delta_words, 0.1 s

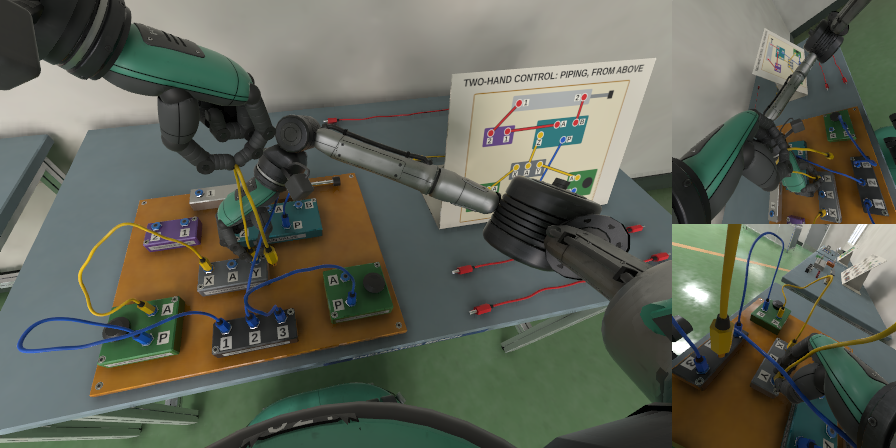R -139 439 256, 2 97 -26, -97 -4 -25, 4, tips 14 36 124, 24 53 125, 6 56 125, -10 42 56, -22 42 51. L -101 214 228, 0 100 0, -82 0 -57, 0, tips 17 -39 107, 19 -52 108, 7 -45 63, -10 -43 56, -22 -42 51. Base. Head -11 49. Camera 1315, 2 81 58, 100 -2 0

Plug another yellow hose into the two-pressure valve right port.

R right 1 down 12 tipaway 0 close 4t503516494i497491496m500493497r500500500l501499501 L away 1t501492495i501507496m500501501r499500499l500500500 B500500500
